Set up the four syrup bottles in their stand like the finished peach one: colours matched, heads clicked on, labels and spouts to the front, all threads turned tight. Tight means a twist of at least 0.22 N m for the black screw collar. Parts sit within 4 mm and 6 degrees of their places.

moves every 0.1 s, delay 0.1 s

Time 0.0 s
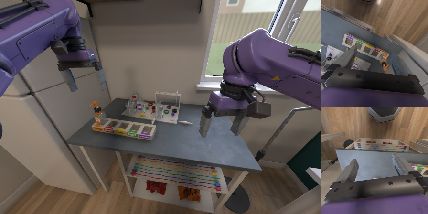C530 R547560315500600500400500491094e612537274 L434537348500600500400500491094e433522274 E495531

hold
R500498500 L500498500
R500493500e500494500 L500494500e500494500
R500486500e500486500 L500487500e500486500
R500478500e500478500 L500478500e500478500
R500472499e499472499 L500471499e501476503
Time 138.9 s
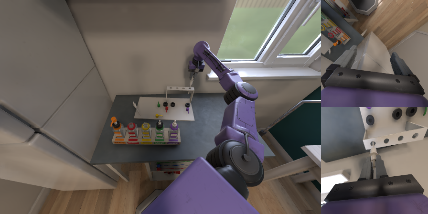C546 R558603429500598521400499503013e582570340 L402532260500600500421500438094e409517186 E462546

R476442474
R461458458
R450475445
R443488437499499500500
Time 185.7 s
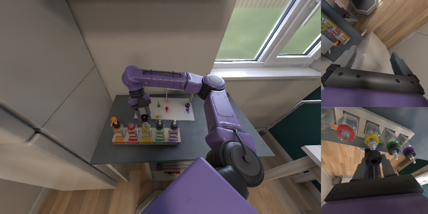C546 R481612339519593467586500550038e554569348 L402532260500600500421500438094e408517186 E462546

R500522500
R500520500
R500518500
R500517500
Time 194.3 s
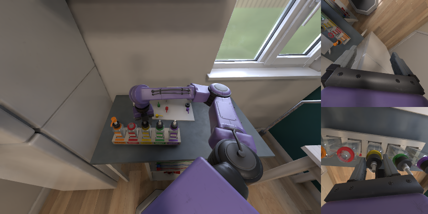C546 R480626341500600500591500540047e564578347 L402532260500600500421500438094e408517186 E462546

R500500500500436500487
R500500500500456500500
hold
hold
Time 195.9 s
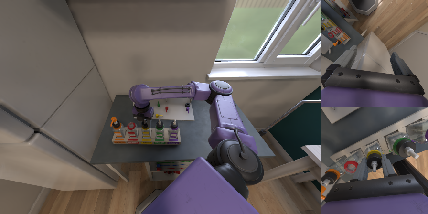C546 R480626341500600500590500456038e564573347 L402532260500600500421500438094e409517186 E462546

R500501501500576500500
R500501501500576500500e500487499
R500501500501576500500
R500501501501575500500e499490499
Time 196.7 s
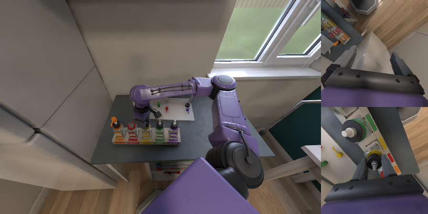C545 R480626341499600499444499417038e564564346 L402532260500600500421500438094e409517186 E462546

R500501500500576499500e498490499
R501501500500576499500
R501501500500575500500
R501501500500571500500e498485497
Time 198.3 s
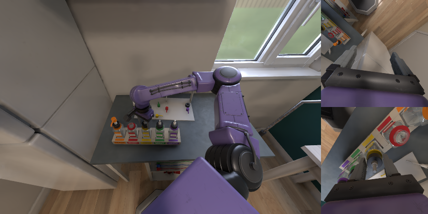C546 R480627341500600500416500554047e563557345 L402532260500600500421500438094e408517186 E462546

R500500500500472500500
R500500500500452500500e501510502
R500500500500438500500
R500500500500430500500e501516503
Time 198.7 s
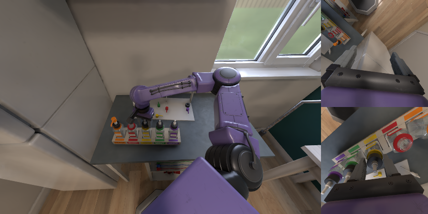C546 R480627341500600500401500515047e563560345 L402532260500600500421500438094e408517186 E462546

R500500500500427500500
R500500500500425500500
R500500500500425500500e501515502
R500500500500425500500
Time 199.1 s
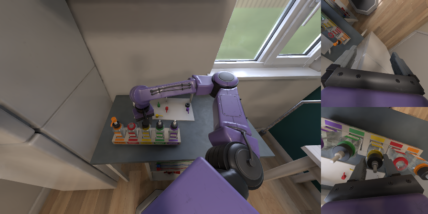C546 R480627341500600500423500437047e564564346 L402533260500600500421500438094e408517186 E462546

R500500500500425500500
R500500500500425500500e500512501
R500500500500425500500
R500501500500425500500e501514501
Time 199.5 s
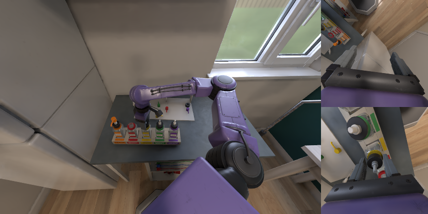C546 R480626341500600499496499400047e564567346 L402532260500600500421500438094e409517186 E462546

R500500500501425500500
R500500500501425500500e500516502
R500500500500425500500
R500500500500425500500
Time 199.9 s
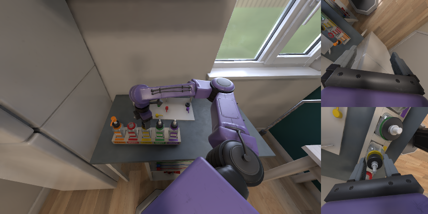C546 R480627341500600500572500431047e564573347 L402533260500600500421500438094e408517186 E462546

R500501500500425500500e500512501
R500500500500424500500
R500500500500425500500e499514500
R500499500500425500500
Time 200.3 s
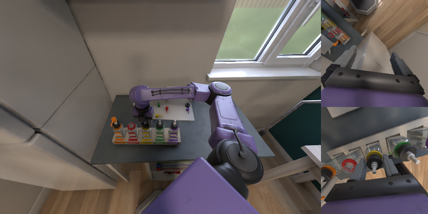C546 R480626341500600500600500508047e564576347 L402532260500600500421500438094e409517186 E462546

R500500499500425500500e499514500
R500500499500427500500 Le499499499
R500500500500432500500e499515499
R500500500500446500486
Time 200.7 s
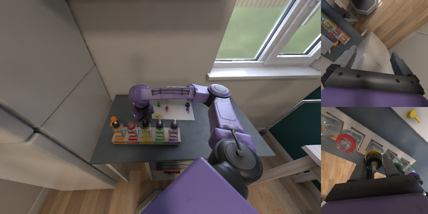C546 R480626341500600500562500579047e563580347 L402532260500600500421500438094e409517186 E462546

R500501500500467500500
hold
hold
R501501500500509500500
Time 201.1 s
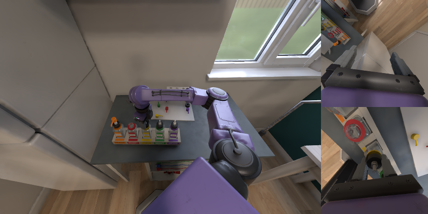C545 R480627341500600500536500593038e563583347 L402533260500600500421500438094e408517186 E462546

R501501500500528500500
R501501500500548500500e502493500
R500501500500563500500
R500501500500571500500
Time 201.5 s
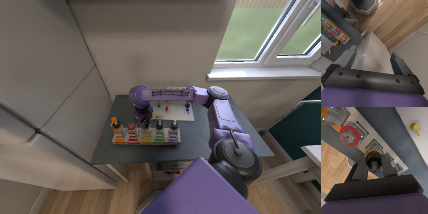C546 R480627341500600500564500577038e563581347 L402533260500600500421500438094e408518186 E462546

R500501500500574500500e501487501
R500501500500575500500
R500501500500575500500
R500501500500575500500e501489500
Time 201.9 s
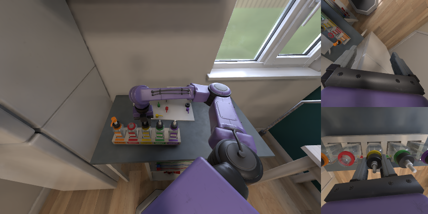C546 R480627341500600500600500495038e563575347 L402532260500600500421500438094e409517186 E462546

R500501500500575500500
R500501500500575500500
R500501500500575500500e501488499
R500501500500575500500 Le499500500
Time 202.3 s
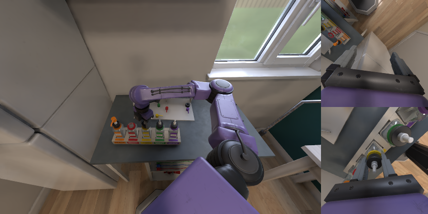C545 R480627341500600500562500422038e564571347 L402532260500600500421500438094e409517186 E462546

R500501500500575500500e500490499
R500501500500575500500
R500501500500575500500e500489499
R500501501500575500500
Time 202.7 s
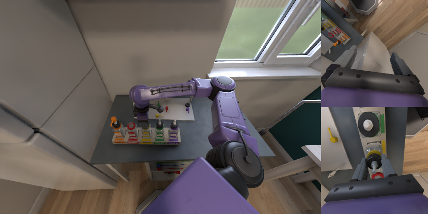C546 R480626341500600500493500400038e564568346 L402532260500600500421500438094e409517186 E462546

R500501501500575500500e499489499
R500501501500575500500
R500501501500575500500e499491499
R500501501500575500500
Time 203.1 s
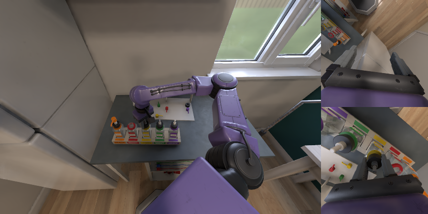C545 R480627341500600500421500439038e564564346 L402532260500600500421500438094e408517186 E462546

R500501501500575500500
R500501500500573500500e498488498
R500501500500569500500
R501501500500554500500
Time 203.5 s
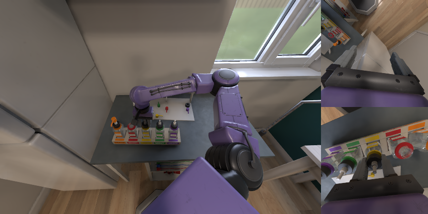C545 R480627341500600500401500517038e563560346 L402533260500600500421500438094e408517186 E462546

R501501501500533500500
R501501501500515500500
hold
hold
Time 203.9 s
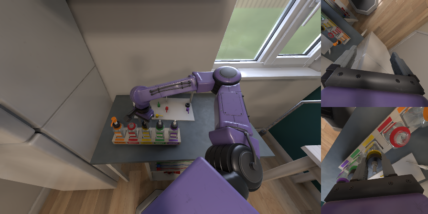C545 R480627341500600500415500553038e563557345 L402533260500600500421500438094e408517186 E462546

hold
R500501501500500500510
R500501500500499500509
hold
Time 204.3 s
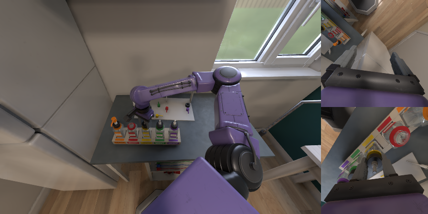C546 R480628341500600500416500554047e563557345 L402533260500600500421500438094e408517186 E462546

hold
R500499500500497500500
R500499500500482500500
R500500500500464500500e501510502
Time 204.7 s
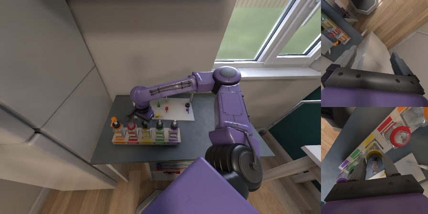C546 R480627341500600500413500549047e563558345 L402532260500600500421500438094e408517186 E462546

R500500500500446500500
R500500500500435500500e501516503
R500500500500430500500
R500500500501428500500
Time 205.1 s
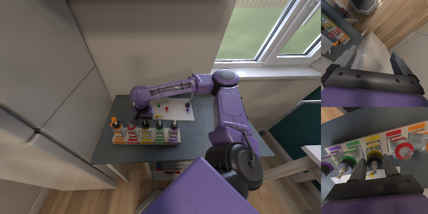C546 R480627341500600499401500486047e563562346 L402532260500600500421500438094e408517186 E462546

R500500500501427500500e501514502
R500500500500427500500
R500500500500427499500
R501500500500427499500e500512501
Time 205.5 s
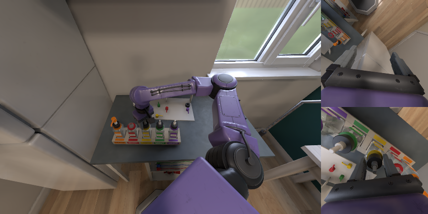C546 R480627341500600500443500418047e564566346 L402532260500600500421500438094e408517186 E462546

R500500500500427500500
R500500500500427500500e501514501
R500500500500427500500
R500500500500427500500e500512501
